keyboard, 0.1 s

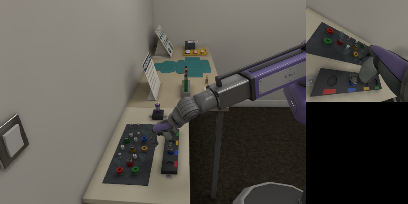R -1 604 774, 0 100 2, -85 -1 52, 40, tips 15 20 122, 23 75 123, 6 75 123, -9 31 77, -18 31 68. Base. Camera 671, -3 46 89, 100 6 0

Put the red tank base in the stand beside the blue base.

> a25 s7 e2
